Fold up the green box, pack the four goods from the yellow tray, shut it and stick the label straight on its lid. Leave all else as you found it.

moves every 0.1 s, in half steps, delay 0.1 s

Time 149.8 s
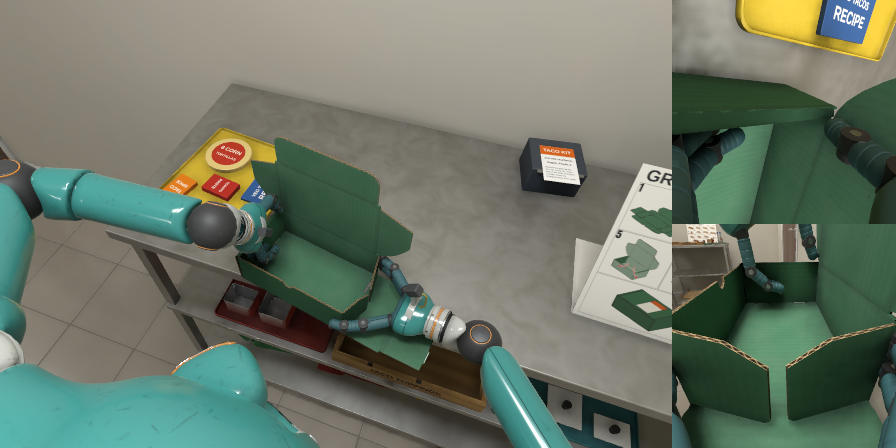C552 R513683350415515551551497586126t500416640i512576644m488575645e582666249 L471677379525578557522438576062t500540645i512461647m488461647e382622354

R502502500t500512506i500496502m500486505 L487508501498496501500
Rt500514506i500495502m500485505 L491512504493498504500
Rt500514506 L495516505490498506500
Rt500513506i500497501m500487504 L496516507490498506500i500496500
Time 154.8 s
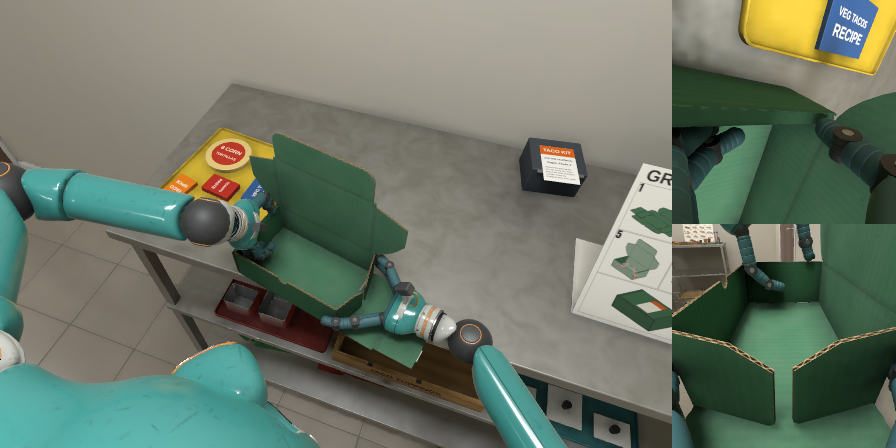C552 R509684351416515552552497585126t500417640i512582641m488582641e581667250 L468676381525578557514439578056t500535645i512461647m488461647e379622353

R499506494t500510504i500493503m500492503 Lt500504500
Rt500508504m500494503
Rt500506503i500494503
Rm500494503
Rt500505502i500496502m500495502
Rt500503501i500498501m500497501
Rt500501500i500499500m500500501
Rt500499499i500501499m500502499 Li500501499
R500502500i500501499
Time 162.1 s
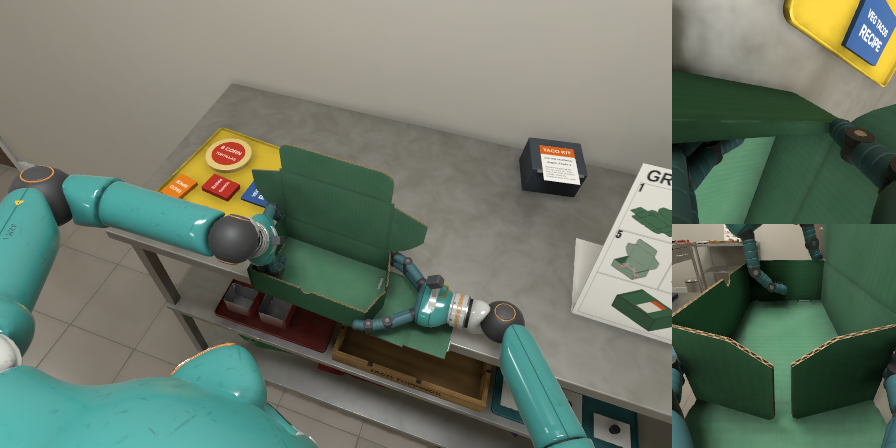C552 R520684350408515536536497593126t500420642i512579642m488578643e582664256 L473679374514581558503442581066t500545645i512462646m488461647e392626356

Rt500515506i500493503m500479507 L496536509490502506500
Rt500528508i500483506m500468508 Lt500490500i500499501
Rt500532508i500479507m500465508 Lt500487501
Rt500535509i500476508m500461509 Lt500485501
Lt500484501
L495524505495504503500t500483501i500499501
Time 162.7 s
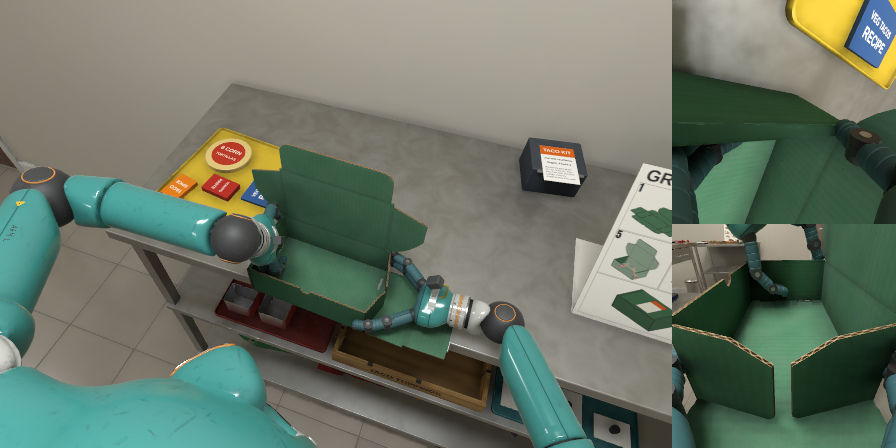C552 R520684350408515536536497593126t500420642i512579643m488578644e582664256 L473679374513581557502442582069t500548644i512462646m488461647e392627356

Ri500478507 L495512503504504499500t500482501
Rt500533508i500481506m500464508 L496504501511504497500t500481500
Rt500531508i500483506m500467508 L496498499511506497500t500482499
Rt500529508i500485505m500468508 L497496497506506499500t500483499
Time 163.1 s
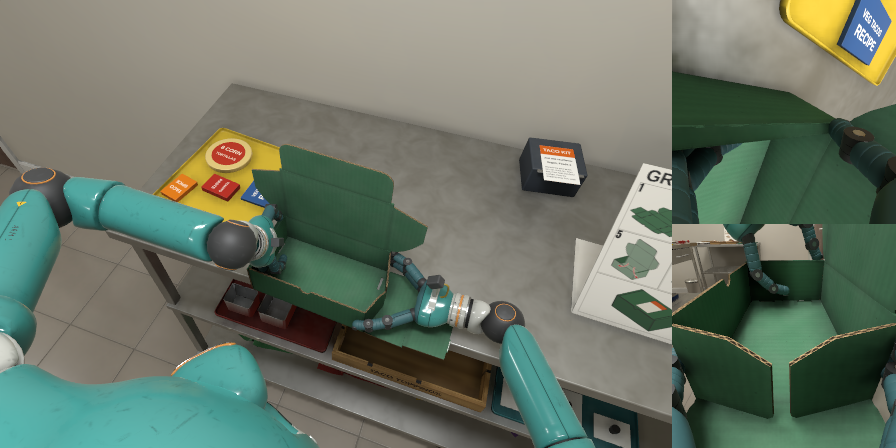C552 R520684350408515536536497593126t500419642i512578643m488577644e582664256 L473679375516577562501437578065t500542646i512458647m488461647e391627356

Rt500522507i500490504m500474507 L498498500503506505500i500504500
Rt500515506i500496502m500480507 L500504502499506506500t500490498i500506499
Rt500509504i500501500m500486505 L500510502492504506500t500493498i500509499
Rt500506503i500502500m500490504 L500514502488504507500t500494498i500511499
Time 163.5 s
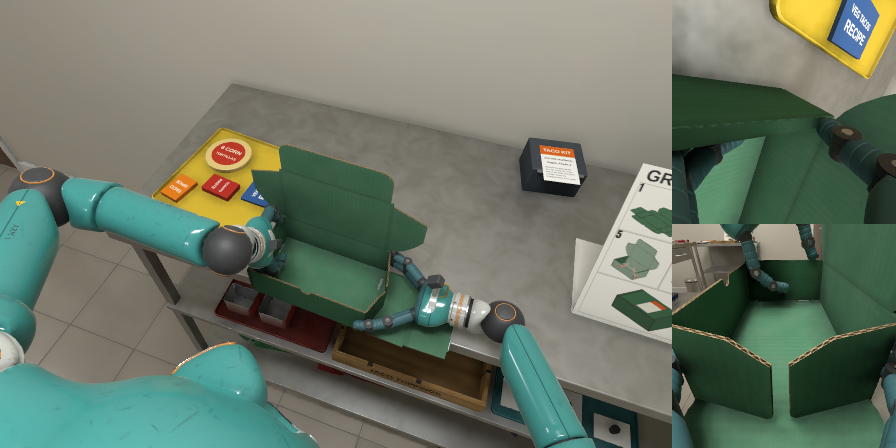C552 R521684351408515536536497593126t500418641i512578643m488577644e582664256 L473677375517575564503434575059t500534646i512454647m488461647e391627356

Rt500510505i500499501m500487505 L500518502488504507500t500495499i500512499
Rt500519507i500492503m500480506 L499522504488504507500t500495500i500513499
Rt500527509i500484506m500473508 L499528504488502507500t500495500i500513499
R502502500t500528509i500484506m500471508 L499534504488502507500t500494500i500512498
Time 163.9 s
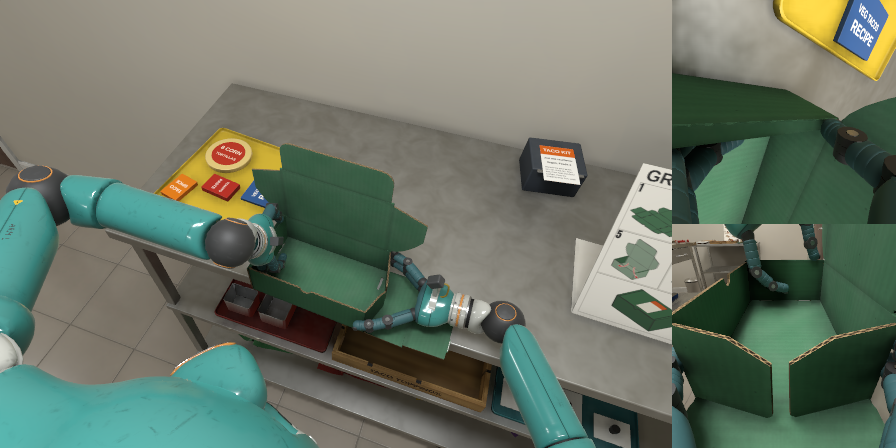C552 R521684350408515536536497593126t500418642i512580643m488578644e582664256 L473678375516578560504438579061t500538645i512457647m488461647e391626356

Rt500532509i500482506m500467508 L499538506485504509500t500493500
Rt500532508i500481506m500466508 L499538506i500510498
L497536505488504507500t500487501
Ri500482506 Lt500485501
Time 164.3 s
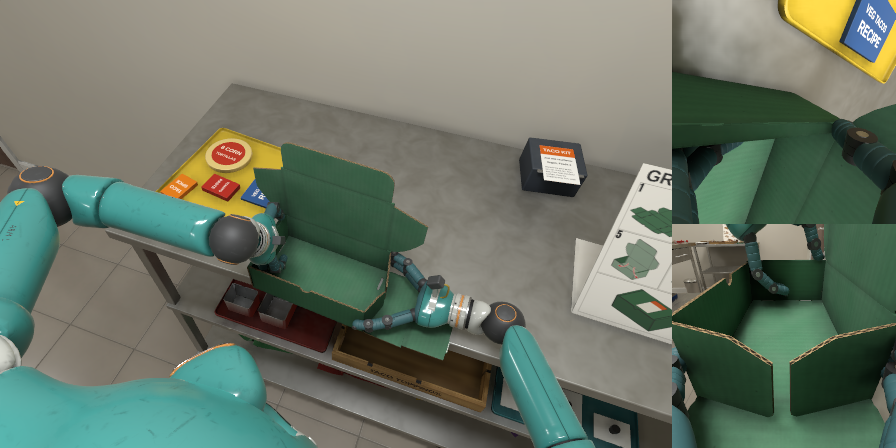C552 R521684350408515537537497593126t500420643i512579643m488577644e582664256 L474679375515580558505440580067t500546645i512462646m488461647e392626356

Rt500530508i500483506 Lt500483501
Rt500528508i500485505m500468508 Lt500481501i500507500
Rt500522507i500489504m500473507 L497520505491504504500t500480500
Rt500516506i500494503m500478507 L495498505498502500500t500478500i500506500
Rt500513505i500496502m500481507 L497490505500504500500t500478499
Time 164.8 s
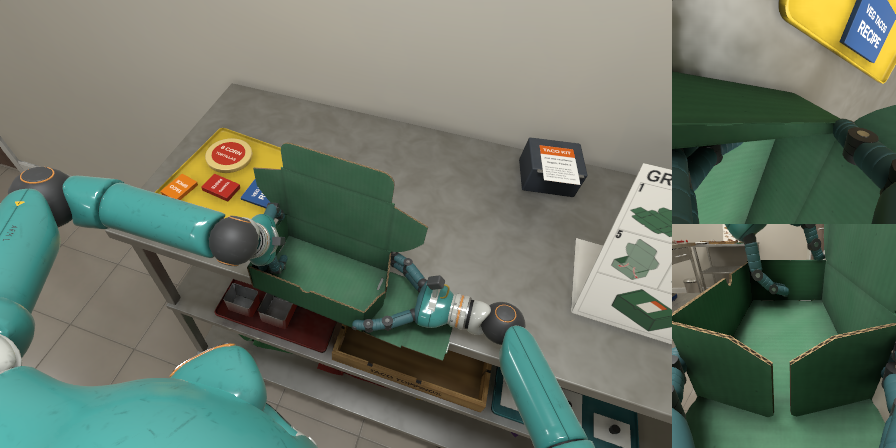C552 R521684350408515537536497593126t500420642i512579643m488577644e582664256 L474679375515579559504440580067t500546645i512462646m488461647e392627356

Rt500511504i500498501m500483506 L499490504501510506500
Rt500518507i500494503m500478507 L500500500500512510500
Rt500521507i500492503m500475507 L498514500i500513499
Rt500525508i500488504m500472507 L496524499t500492498i500514498
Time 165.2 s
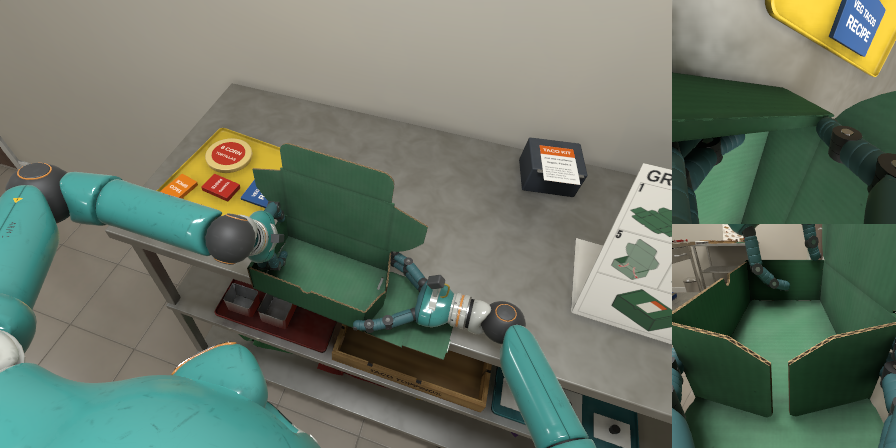C552 R521684351408515537536496593126t500418641i512579643m488577645e582664256 L474677375517578561507438578057t500533646i512457647m488461647e391625356

Rt500525508m500471507 L494528499t500493498
Rt500527509i500487505m500469508 L494530501t500493498i500513498
Rt500530509i500486505m500468508 L493532502t500492499i500511499
Rt500523507i500491503m500474507 L493530502493498502500t500492499
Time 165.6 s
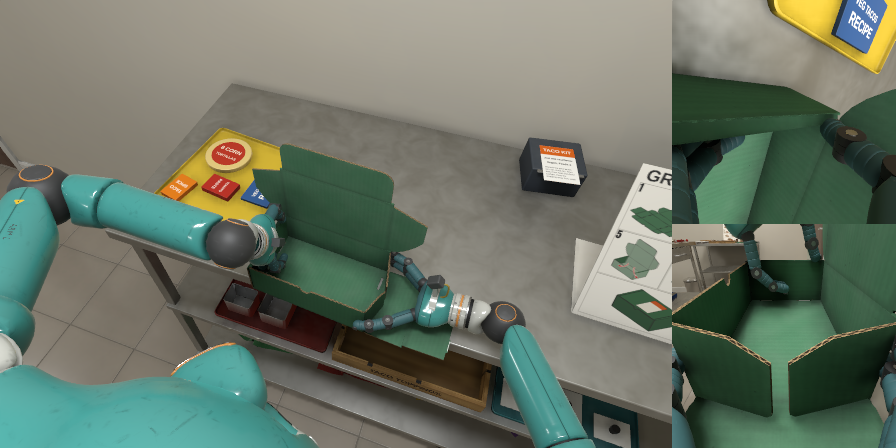C552 R521684350408515536536496593126t500419642i512578643m488576645e582664256 L474678375517577561509437577058t500537645i512464646m488461647e391626356

Rt500524508i500491504m500472508 L495524503492494498500i500506500
L497516503490494498500t500491500i500503500
L497508505492496500500i500501501
R500502500t500512505i500495502m500486505 L497504505i500498501
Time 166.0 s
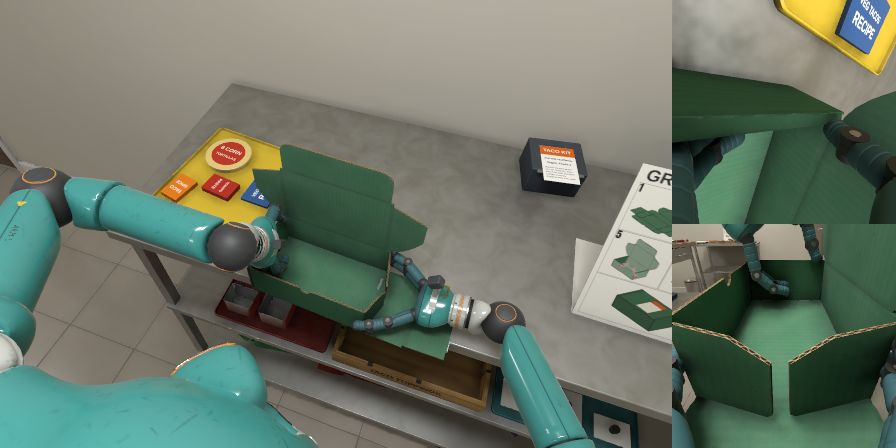C552 R521684350408515536536496593126t500419642i512578643m488577645e582664256 L475678374517577561506437577057t500539645i512469646m488461647e392627356

R496502501498502500500t500501500i500499500m500499500 Li500497501
R493502502t500499499i500501499m500501499 L495508503t500494500i500496500
R493502502500502500500t500498499i500503498m500502499 Lt500495500i500496500
R493502504500504500500t500497498i500504497m500503498 Lt500496500i500495500
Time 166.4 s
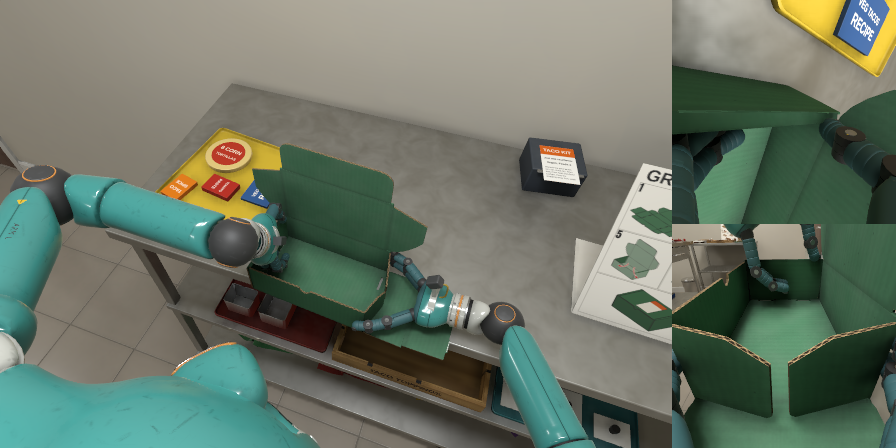C552 R520684351409515537537497593126t500417640i512579643m488579644e582664256 L475678375517578561505438578055t500536645i512466647m488461647e392626356

R491500502500504500500t500495497i500506496m500505497 Lt500497500
R493500502500504500500t500498499i500506496m500505497 Lt500498500
Rt500501500i500506496 Lt500499500
Rt500502501i500503499
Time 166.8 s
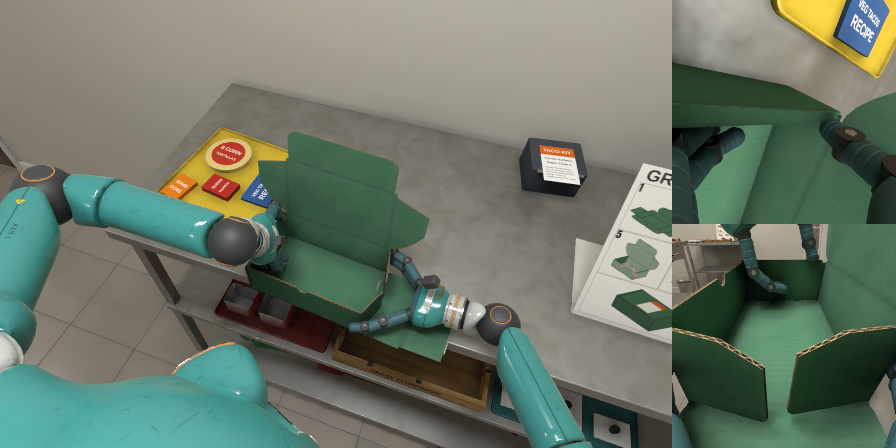C552 R519684351410516540540496592126t500411637i512586638m488583641e582664255 L474678375516578560505438578058t500537645i512462647m488461647e392626356

R500502500t500503501i500499501 Lt500499500
Ri500496504 Lt500499500
Rt500499500i500496503m500498501 Lt500500501
R498502500t500498499i500495503
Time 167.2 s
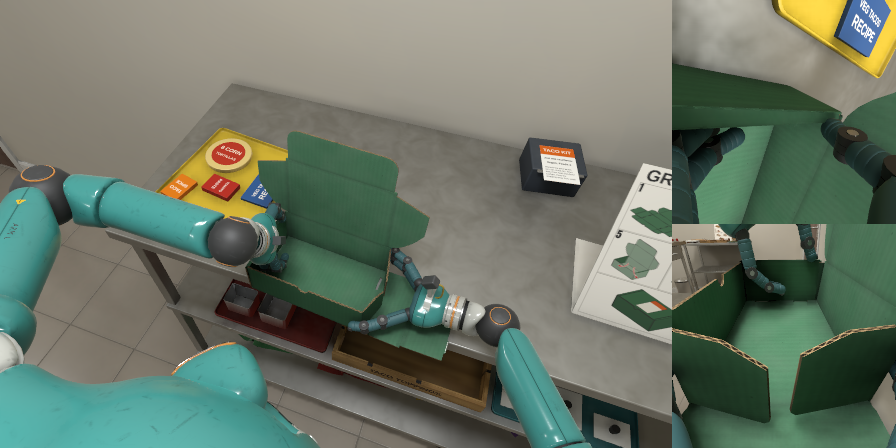C552 R519684351410515540540496592126t500414638i512587638m488585640e582665255 L474678375516578560505438579059t500538645i512462647m488461647e392626356

R497502497t500509504i500492503m500491504 Lt500500501
R497502495t500522509i500484506m500482507 Lt500499500
Rt500527510i500480507m500479507 Lt500499499
Rt500524508i500482506m500481506 Lt500499499
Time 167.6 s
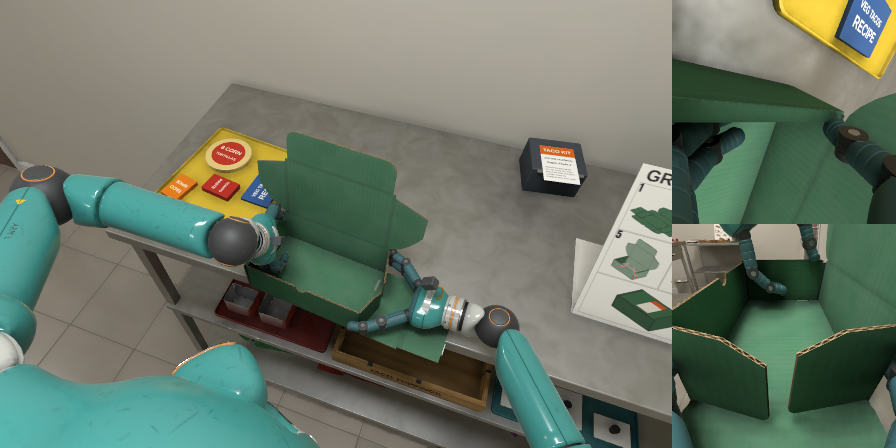C552 R519684351410515540540496592126t500417640i512581641m488579643e582665254 L474678375516578560505438579061t500540646i512462647m488461647e392626356

Rt500529510i500478509m500475509
Rt500521508i500484507m500482507
Rt500514507i500490506m500487506
Rt500511505i500494503m500490504
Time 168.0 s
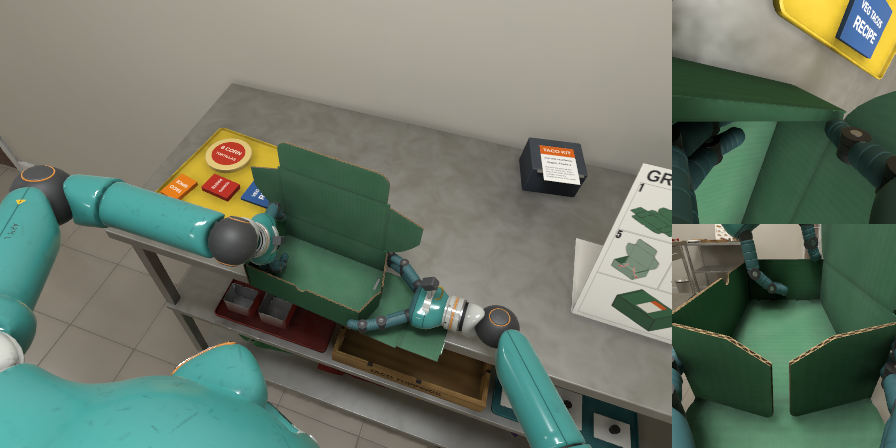C552 R519684351410515540540496592126t500418641i512578644m488577645e582665254 L474678375516578560505439579062t500541645i512462647m488461647e392626356

Rt500509504i500496502m500492503
R498500501t500508504i500496502m500493503
Rt500506503i500497502m500494503
Rt500506503
Rt500505502i500497501m500494502 Lt500497500
Ri500497501m500495502
Rt500504502i500498501
L498498501498504501500
Rm500496502 L493494504498506501500
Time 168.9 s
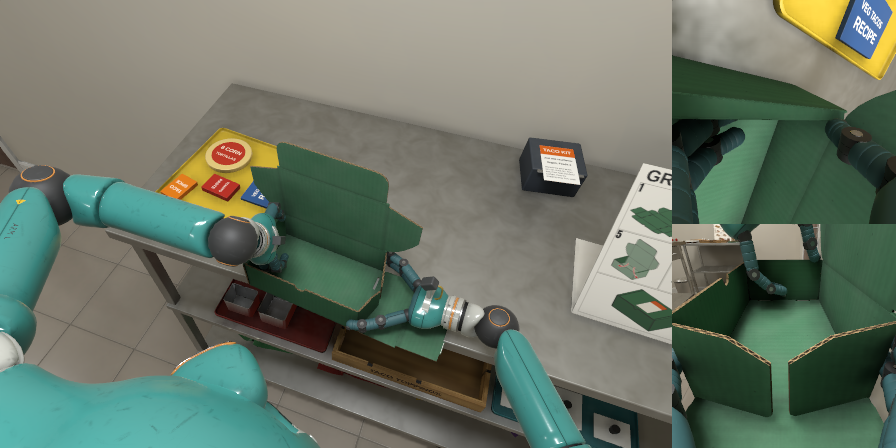C552 R518684351410515540540496591126t500417641i512580643m488578644e582665254 L474678375516579560505439579062t500541645i512462647m488461647e392626356

L492494506500506500500t500497500
L493498504
L493500502
Rt500503502i500498501m500497502 L495500503t500501500
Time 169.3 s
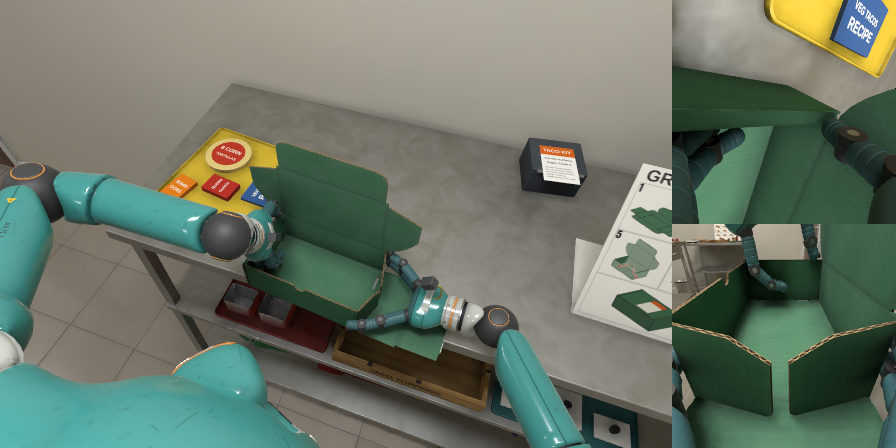C552 R518684351410515540540496592126t500417641i512580643m488579644e582665254 L473677376518579559508439579059t500538645i512462647m488461647e389625356

Rt500501500i500499500m500499500 L498502501
Rt500499499i500501499m500501499 Lt500502500
Rt500498498i500502498m500502498
Rt500497498i500504498m500504498
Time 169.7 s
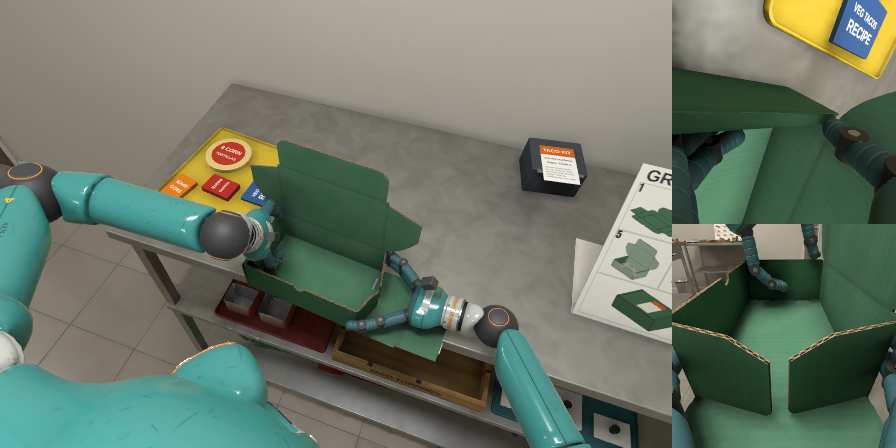C552 R518684351410515540540496592126t500415640i512582642m488580644e582665254 L472677376518579559508439579061t500539645i512461647m488461647e388625356

Rt500497498i500504498m500504498
Ri500503498m500505496 Lt500501501
Ri500501499m500503497 Lt500501500i500499500
Rt500501500
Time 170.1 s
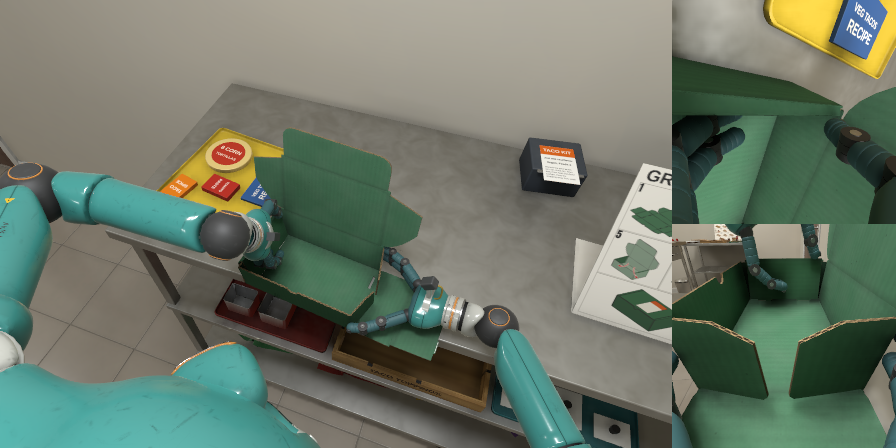C552 R518684351410515540540496592126t500412637i512586640m488584641e582665254 L472677376518579559508439579062t500540646i512462647m488461647e388625356

Rt500502501i500499500
hold
Lt500499500
hold
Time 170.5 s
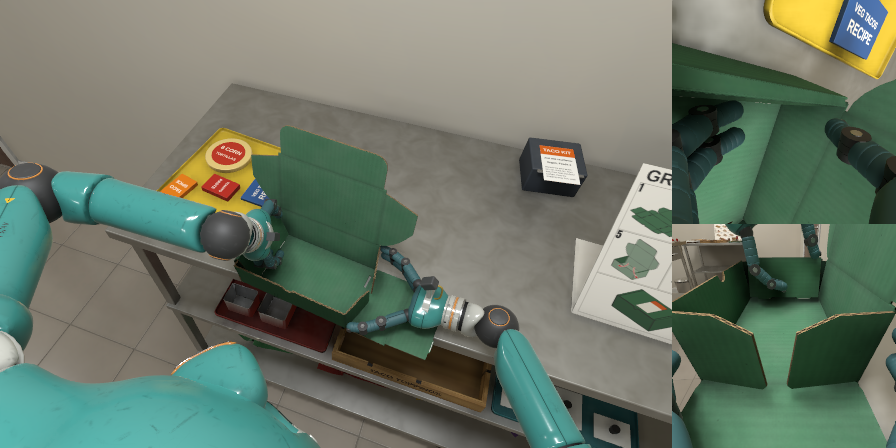C552 R518684351410515540540496592126t500413638i512585640m488585639e582665254 L472677376518579559508439579062t500541645i512461647m488461647e388625356

hold
hold
hold
L498498500
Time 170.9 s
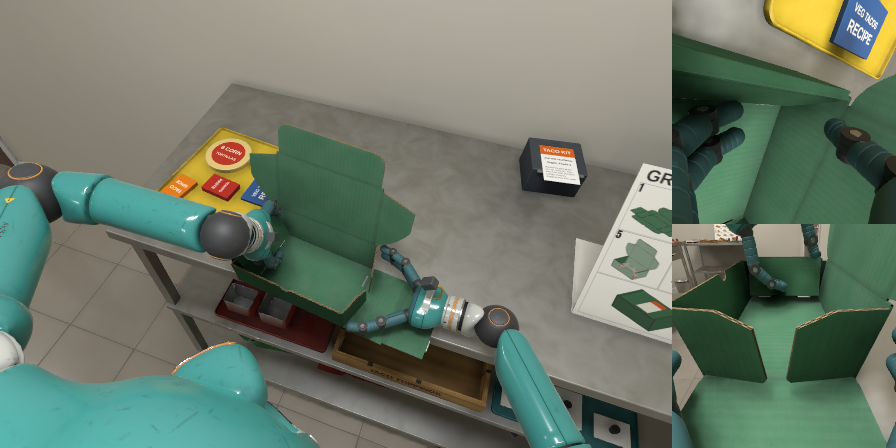C552 R518684351410515540540496592126t500413638i512585640m488585639e582665254 L472677376518579559508439579062t500540645i512461647m488461647e388625356

hold
Li500498500
hold
hold
R496502499t500496498i500504498m500504498 Li500499500
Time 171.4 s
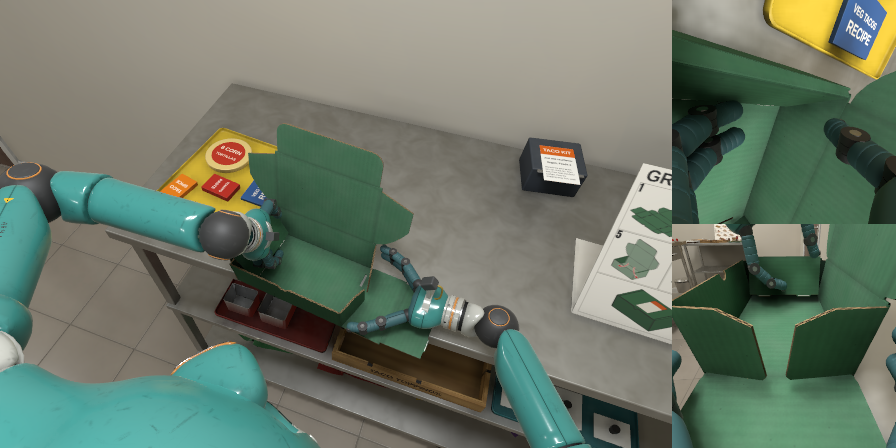C552 R518684351410515540540496592126t500413638i512585640m488585639e582665254 L472677376518579559508439579062t500540645i512461647m488461647e388624356

R492502498500502500500t500491493i500509494m500509494
R490502498t500492494
R490502498500502500500
R485502503500502500500
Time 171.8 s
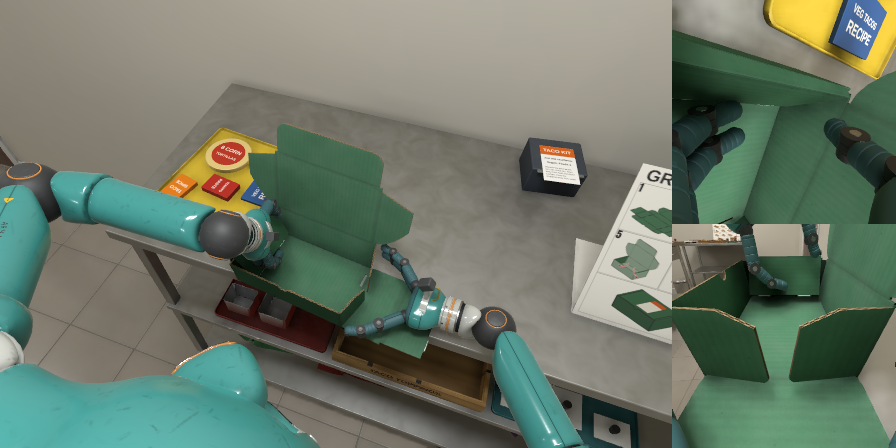C552 R517684350410515541541496591126t500407633i512592635m488592635e582665254 L472677376518579559508439579062t500540645i512461647m488461647e388624356

R478502507500504500500
R470500513
R468500515500502500500t500506504i500496502m500495503
R479500509t500513510i500488508m500488509
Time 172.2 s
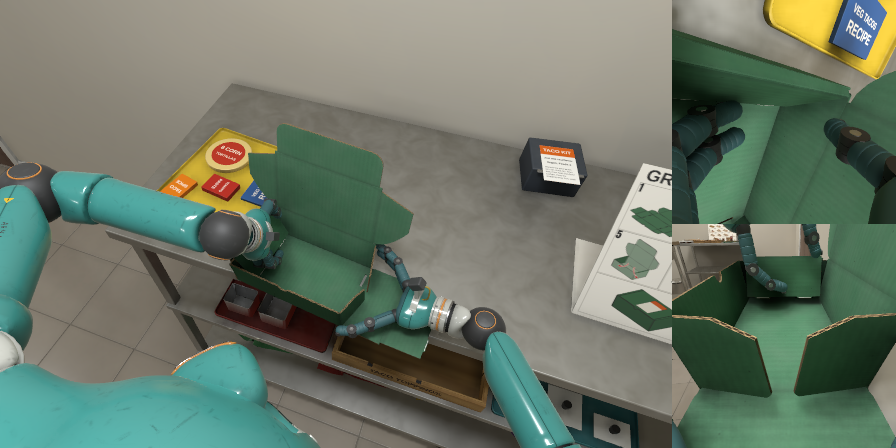C552 R513685352411515543543496590126t500405632i512594634m488594633e580666255 L472677376518579559508439579062t500540645i512461647m488461647e388624356

R496500501t500513509i500488508m500488508
Rt500501501i500500499m500487509
R505500497t500507503i500495502m500496501 Li500500501
R505500497t500520508i500486506m500488504 Li500500501
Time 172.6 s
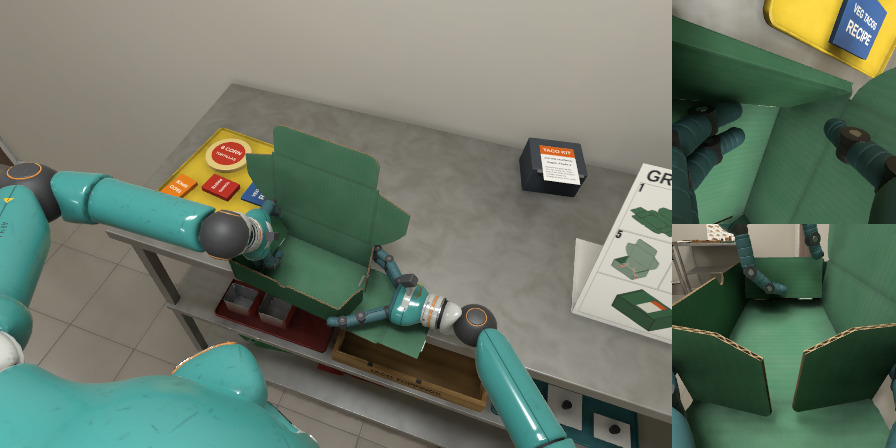C552 R510685353411516543543497590126t500413639i512588638m488584641e580667256 L472677376518579559508439579062t500540645i512460647m488461647e388624356

R505498497t500535512i500475510m500478507 Li500501500
Rt500535510i500473510m500474508
R504500499t500532508i500477508m500473508
R504500499t500532508m500472508
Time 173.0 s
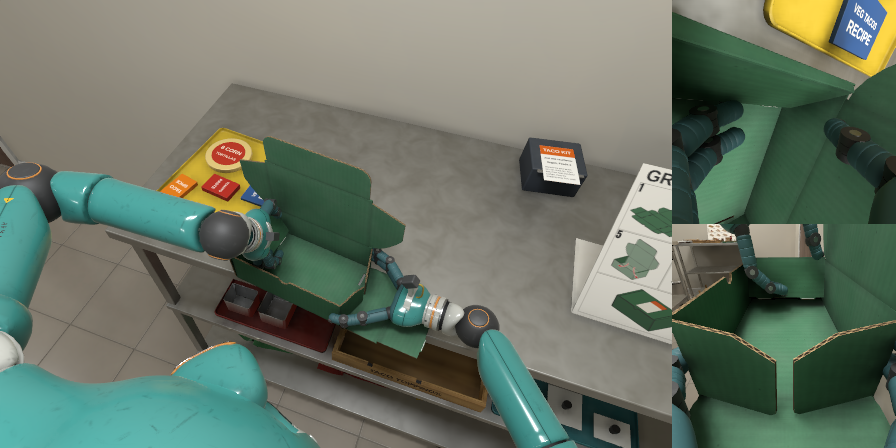C552 R511684352411515543543496590126t500422643i512580642m488579643e580667255 L472677376518579559508439579062t500540645i512461647m488461647e388624356

R505498497 Li500499500
Rt500532507
hold
hold
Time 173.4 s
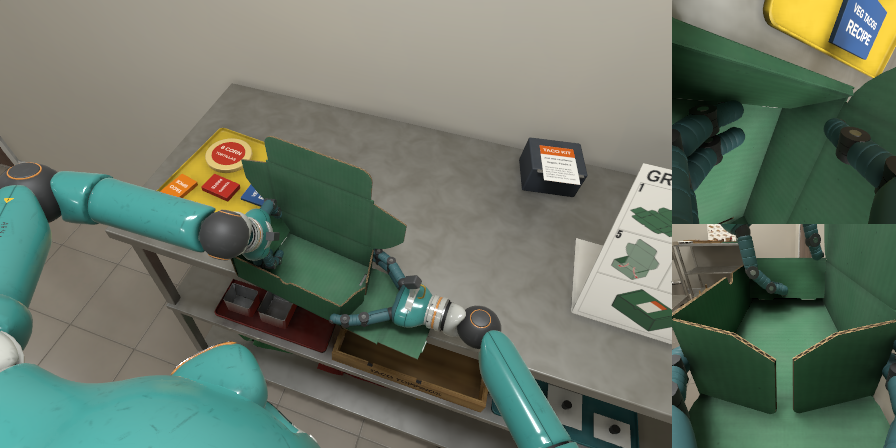C552 R512684352411515543543497590126t500422643i512580642m488579643e580666255 L472677376518579559508439579062t500540645i512461647m488461647e388624356

hold
Rt500527507i500481507m500475507
Rt500523507i500483506m500478507
R502500500t500521506i500485505m500480506
Rt500519506i500487505m500481506
R502498500t500518506i500488505m500482506
Rt500517506i500489505m500483506
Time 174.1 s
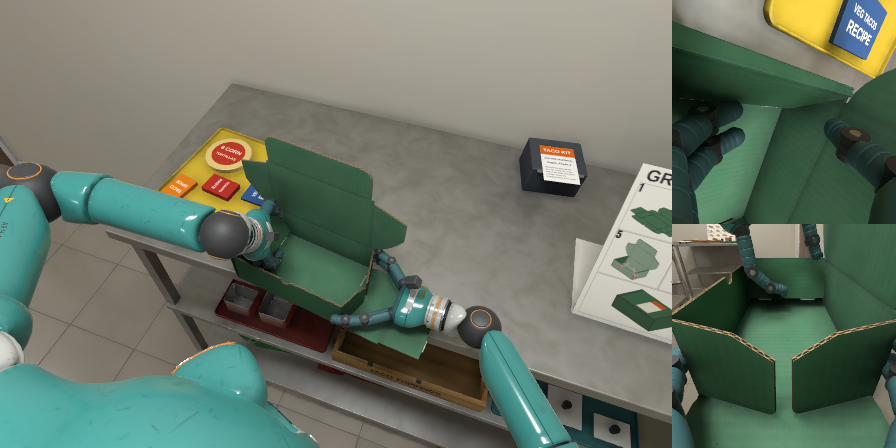C552 R512684352411515543543496590126t500421643i512579642m488578643e580666255 L472677376518579559508439579062t500540645i512461647m488461647e388624356

hold
Rt500529507i500481506m500475507
R507502498t500532508i500478507m500472508 L502500499500498500500
R519502497500496500500t500536509i500474508m500468509 L507498496500496500500
R528500496500494500500 L512496493500494500500
